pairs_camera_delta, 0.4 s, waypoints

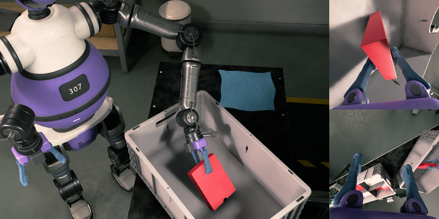R -340 167 1066, 5 65 76, 79 -49 36, 100. L 155 230 1468, 33 94 5, 44 -10 -89, 31. Camera 1396, -5 -65 -76

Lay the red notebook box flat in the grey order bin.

R: position x=+0 y=+0 z=+0 | L: position x=-9 y=+9 z=+30 rotation rx=+2.9 ry=-2.3 rz=+1.3 grip=+40
